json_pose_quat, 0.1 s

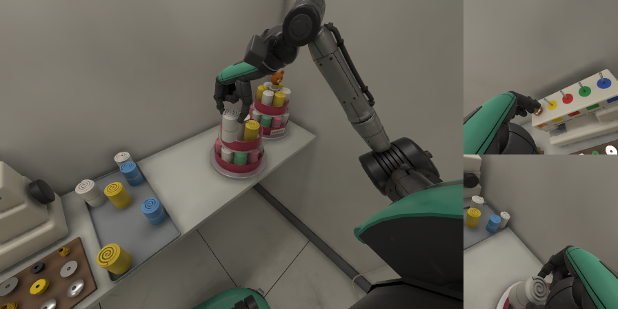R 463 -192 279, 1 0 -100, 86 52 1, 23, tips 15 20 125, 15 72 126, 6 43 70, -10 41 61, -21 40 56. L 352 418 340, 1 0 -100, -86 -51 -1, 96, tips 15 12 123, 21 -106 124, 4 -106 125, -13 -107 122, -28 -104 102. Base. Head -24 39. Camera 134 -35 512, 62 -32 -72, -40 -91 5
{"right": {"position": [0.463, -0.192, 0.279], "rotation": [0.002, 0.491, 0.871, 0.003], "gripper": 0.023, "thumb": [0.015, 0.020, 0.125], "index": [0.015, 0.072, 0.126], "middle": [0.006, 0.043, 0.070], "ring": [-0.010, 0.041, 0.061], "little": [-0.021, 0.040, 0.056]}, "left": {"position": [0.352, 0.418, 0.340], "rotation": [0.001, -0.870, 0.494, -0.006], "gripper": 0.096, "thumb": [0.015, 0.012, 0.123], "index": [0.021, -0.106, 0.124], "middle": [0.004, -0.106, 0.125], "ring": [-0.013, -0.107, 0.122], "little": [-0.028, -0.104, 0.102]}, "base": [0.000, 0.000, 0.000], "head": [-0.417, 0.681]}

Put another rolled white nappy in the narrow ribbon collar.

{"right": {"position": [0.481, -0.245, 0.289], "rotation": [0.002, 0.505, 0.863, 0.000], "gripper": 0.008, "thumb": [0.015, 0.023, 0.125], "index": [0.015, 0.069, 0.125], "ring": [-0.011, 0.041, 0.061]}}
